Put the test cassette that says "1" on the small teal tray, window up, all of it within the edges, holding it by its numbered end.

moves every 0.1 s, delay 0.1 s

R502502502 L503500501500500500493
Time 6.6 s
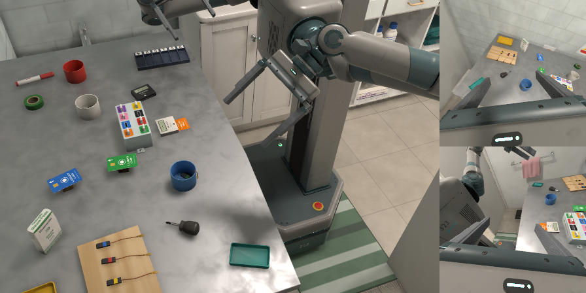C547 R482687555555552434416536458128e440721647 L516678435430562466439470573128e650655442

L501502495499501499500
R501499501 L498509486498502498487
R501499501 L491521476497504497500
L483533468496506495493
L472541468496507494500
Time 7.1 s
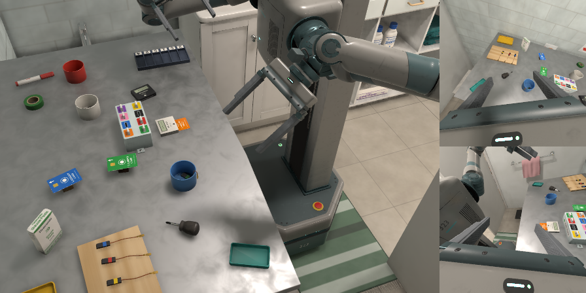C547 R482687555555552434416536459128e440721647 L513682430430563467440473575107e649655441

L462545473495507493493
L456544483495507493500
L453541494496507494492
L455534503496506496500
L457528510497505497493
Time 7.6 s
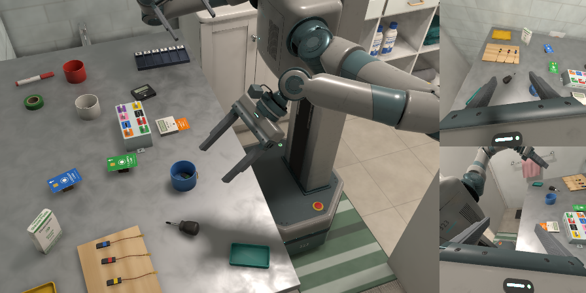C547 R481687555555552434416536459128e440721647 L496700421433569471446483583092e632661427

L460523515497504497500
L461520519498503497493
L462519523498503497500
L461517528498504498493
L461516534497504498500
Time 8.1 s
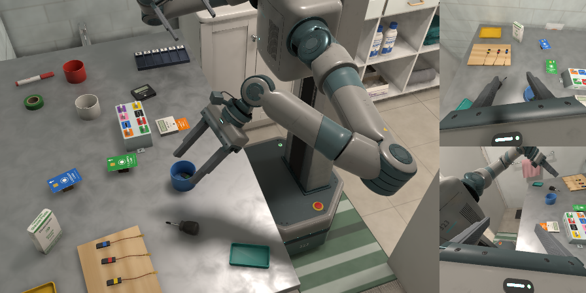C547 R482687555555552434416536459128e440721647 L478709428435571473451488586071e602687413

L460515540497504498493e402550506
L460514547498504497500e402541512
L460514553498504497492
L463513559498504497500
L466512563498504497493e413517525
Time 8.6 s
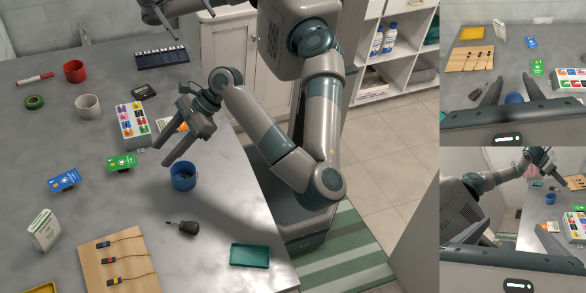C547 R482687555555552434416536459128e440721647 L459717448437573475456493590056e560708416

L471510567498505497500e423498523
L476509569498505498493e431483523
L481508570498504498500e437473521
L486508572499504498493e438468526
L491507571499504497500e442464526
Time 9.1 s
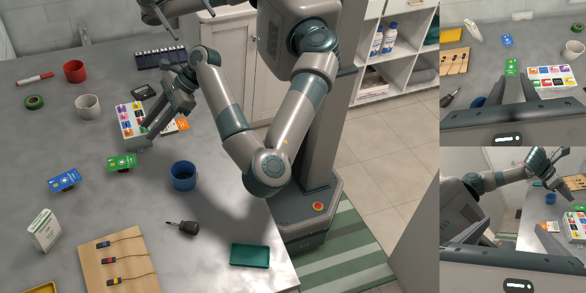C547 R482687555555552434416536458128e440721647 L448720473438574476461497592035e536703423

L496506568500504497492e447462529
L500505559500503497500e456462527
Re502506497 L503504547500503498500e467469523
L504503534e478480517
L504503523
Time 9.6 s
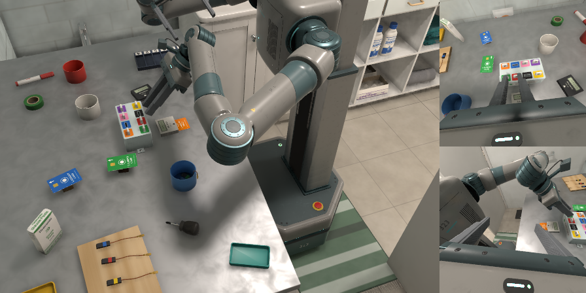C547 R481687556555552434416536458128e440721647 L446723498439576477465500594027e514685434

L503501514
L503501508
hold
L502500503
hold
L502500502
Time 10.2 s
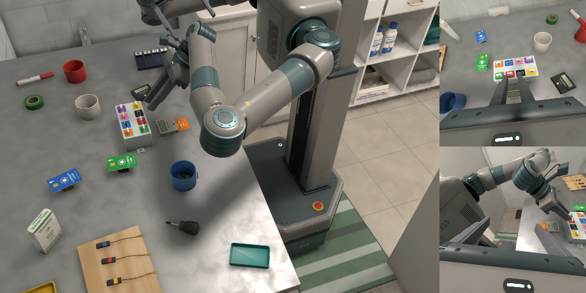C547 R482687555555552434416536458128e440721647 L447723503439576478466500594027e509682438

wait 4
L503500503
hold
hold
hold
L499507497
L496513491
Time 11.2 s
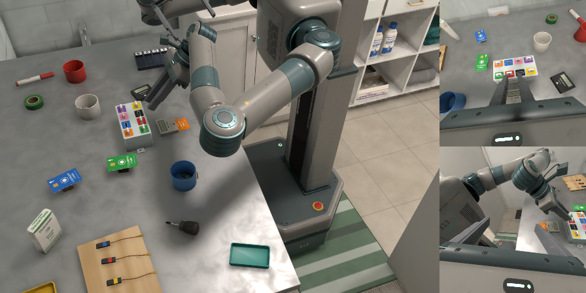C547 R481687555555552434416536458128e440721647 L447723503439576478466500594027e509682438

L492519488500500499500
L489520489
L490518494
L491514497
L495510499
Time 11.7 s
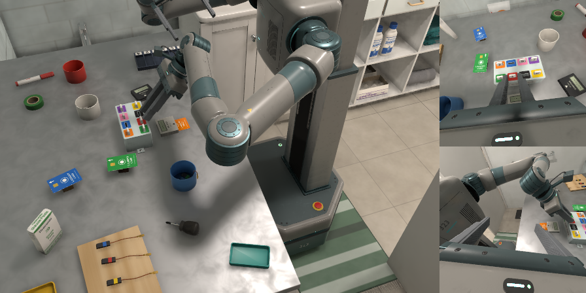C547 R481687555555552434416536458128e440721647 L443730498440577478466500594027e512687435

L497507500
hold
L500502501
hold
hold
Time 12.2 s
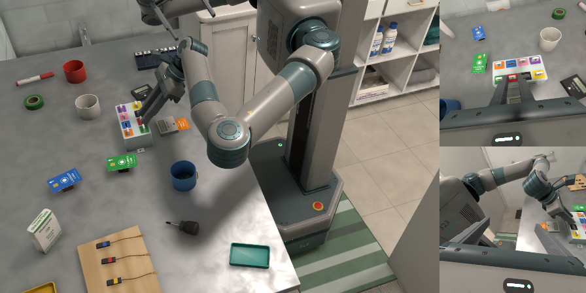C547 R482687555555552434416536458128e440721647 L441733498440577478466500594027e513689435

L502500502
hold
hold
L501501501
L501501501500501500473
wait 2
L501501501500500500500
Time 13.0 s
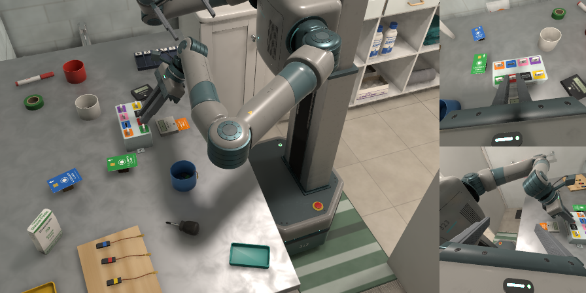C547 R482687555555552434416536458128e440721647 L441733498439577479467500594019e513689434

L501495501
L501485501
L501472502
L502464502e496480502
Re502507496 L502458502e497476502
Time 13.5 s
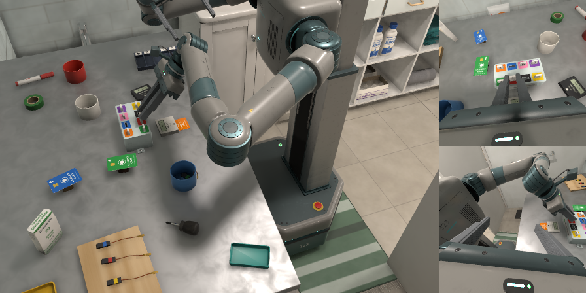C547 R481687555555552434416536458128e440721647 L441725498439577479467500594019e513685435

L502455501500499500500e498474502
L507456492504496501500
L516461475510490503500
L526471457516483506500
L533484445522478507500
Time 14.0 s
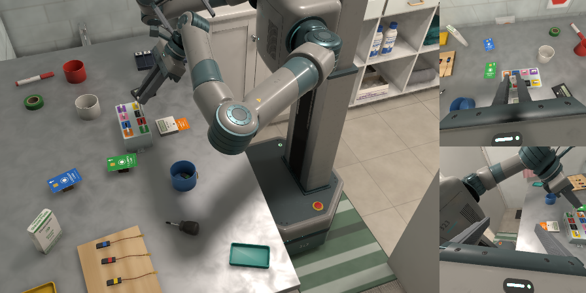C547 R481687556555552434416536458128e440721647 L443709493439577479460493592019e516675433

L536495440525475508500
L536501440526474508500e577525463
L535504442525474507500
L535504444525474507500
L535505445525475506500
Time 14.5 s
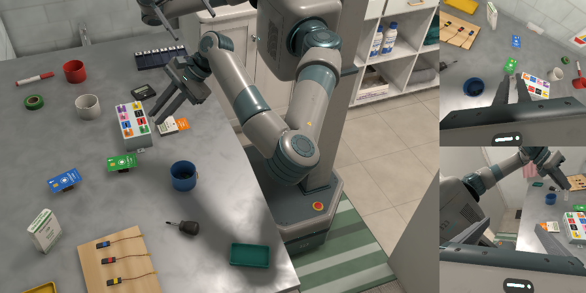C547 R482687555555552434416536458128e440721647 L458708468437576484434459563019e548681416

L535505446525475506500
L536505446525475505500
L538505447526475505500
L540505446526475505500
L542505445527475505500
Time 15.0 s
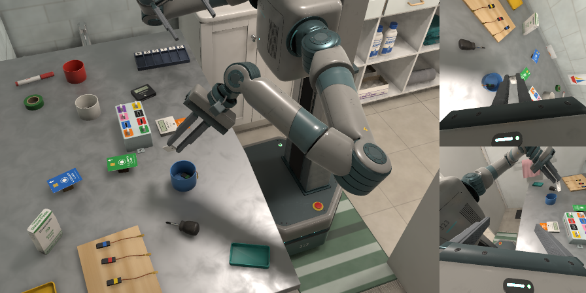C547 R482687555555552434416536458128e440721647 L473710445435576489424437516019e587684411

L544505445528474504500
L547505444529473504500
L549505445529473503500e548491516
L551505446529473503500e540494517
L553506448529473502500e533494516
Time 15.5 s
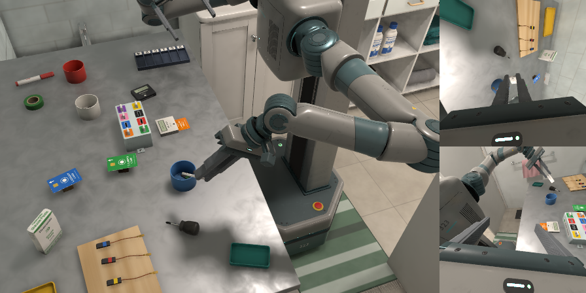C547 R482687555555552434416536458128e440721647 L492712421434575496433438460019e623676420

L555508450529472501500e524492514
L556511452529473500500e520496512
L555515453529473500500
L552523455529473500500
L549533458530473499500
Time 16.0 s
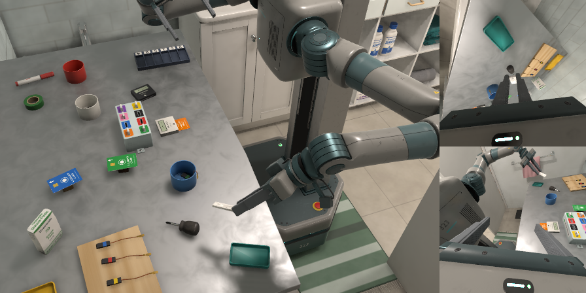C547 R482687555555552434416536458128e440721647 L517718398432574502463469412019e645673434

L541542466527476498500
L530547476522480498500e485506488
L519545486515486498500e483509486
L510538494508491499500e480508484
L505527498504496499500
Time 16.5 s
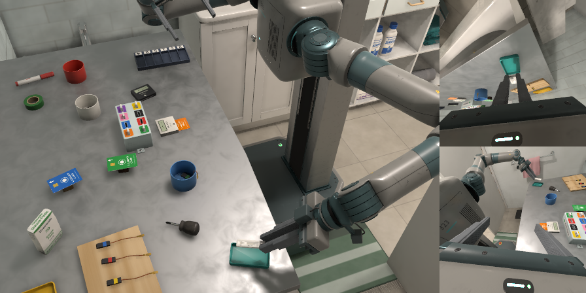C547 R482687555555552434416536459128e440721647 L529734388432573507488498401019e648673436

L502518501
L501510501
L501505501
hold
hold
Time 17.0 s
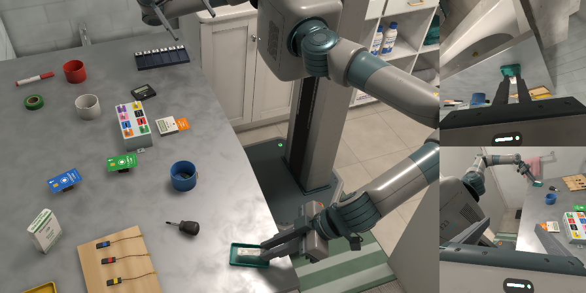C547 R482687555555552434416536459128e440721647 L529741388433574507490500400019e647674435

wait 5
L497505503
L495510505500499500500
L495513505
L498513503
L500510501
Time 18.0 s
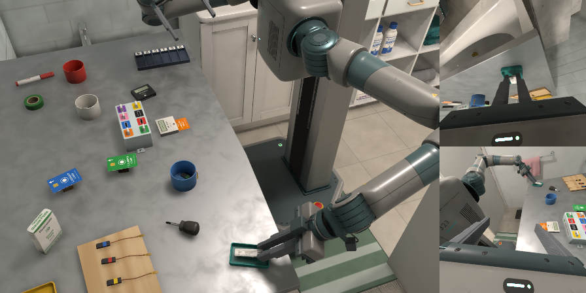C547 R482687555555552434416536459128e440721647 L527744389433574506491501400019e646674434

L501508501
hold
L502502501499500500500
hold
hold
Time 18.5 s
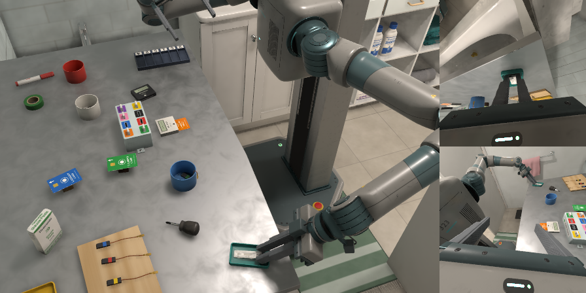C547 R482687555555552434416536458128e440721647 L527746389432573506491500400019e645674434

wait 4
L502501500
hold
hold
hold
L501500501500500500510
L501500501500500500505
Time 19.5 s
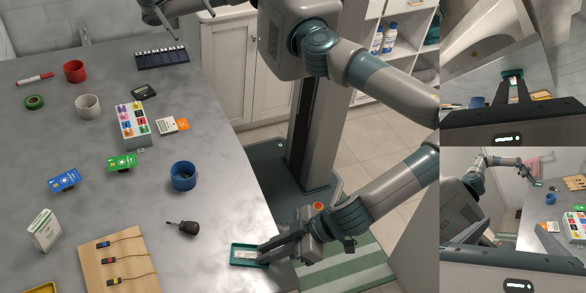C547 R482687555555552434416536459128e440721647 L527746389432573506491500400019e645674434

hold
hold
L501499501
L502492501
L502483500
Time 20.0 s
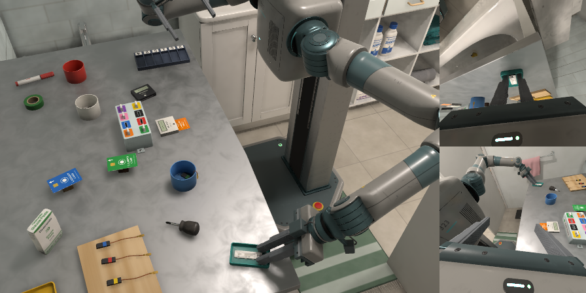C547 R482687555555552434416536458128e440721647 L527746389432573506491500400024e645674434

L506469500e490498493
L510458500500500500528e493498495
L516451499e497497498
L520451499500500500540e497497498
L520460499
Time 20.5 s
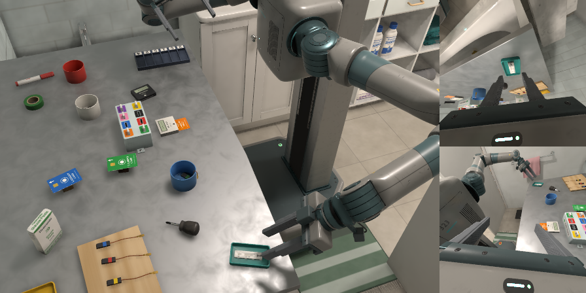C547 R482687555555552434416536458128e440721647 L531731388433574506492500400064e649672437

L516470500500500500505
L511481500
L507488500
hold
hold
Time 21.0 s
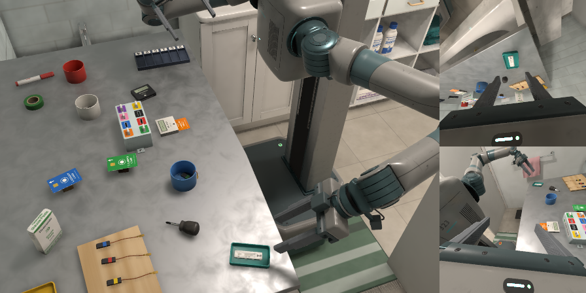C547 R482687555555552434416536459128e440721647 L536721388433574506492500400070e652671440

L502499501
hold
hold
hold
hold
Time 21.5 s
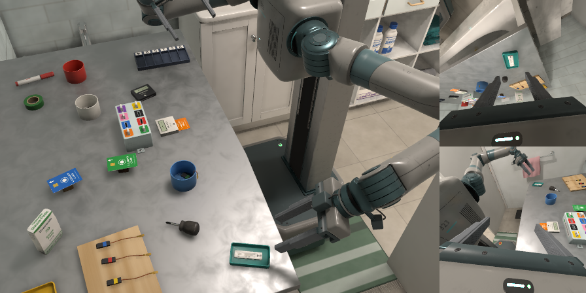C547 R482687555555552434416536458128e440721647 L536720388433574506492500400070e652671440

hold
hold
hold
hold
hold
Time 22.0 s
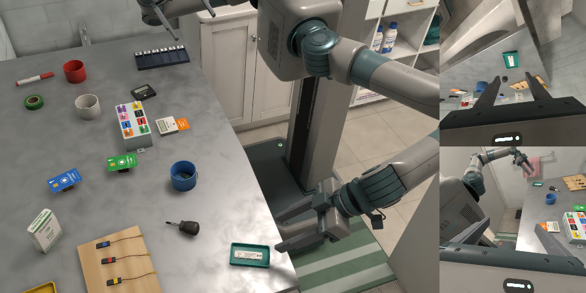C547 R482687555555552434416536458128e440721647 L536720388433574506492500400070e652671440

done
